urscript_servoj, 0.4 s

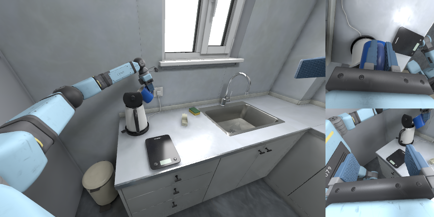R joints 59 28 -21 118 -66 73 -18, 452 -116 517, -15 97 -18, 99 16 3, 94. L joints 85 51 -70 69 -84 88 -15, 737 458 297, 18 -32 -93, -55 -82 17, 14. Torso joints 268. Camera 147 43 562, 76 41 -51, 48 -88 0
servoj([1.0377, 0.4907, -0.3586, 2.0579, -1.1436, 1.2662, -0.3112]) # right
rq_move(0) # right
servoj([1.4780, 0.8966, -1.2137, 1.2059, -1.4713, 1.5410, -0.2536]) # left
rq_move(217) # left
set_torso([0.268])

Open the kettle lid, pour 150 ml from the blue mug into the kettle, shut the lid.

servoj([1.0373, 0.4914, -0.3575, 2.0593, -1.1429, 1.2660, -0.3108]) # right
servoj([1.5413, 0.7539, -1.3271, 1.0534, -1.5743, 1.7305, -0.2392]) # left
rq_move(254) # left
